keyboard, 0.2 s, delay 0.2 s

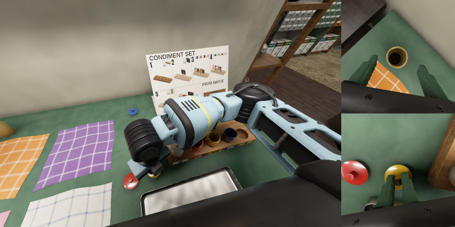R -61 432 125, -1 100 0, 76 0 66, 14. L -745 313 275, -35 88 31, 67 0 74, 75. Base. Head -12 48. Camera 463, 0 74 67, 100 0 0

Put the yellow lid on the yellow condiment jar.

R> d3 r38 w2 x2
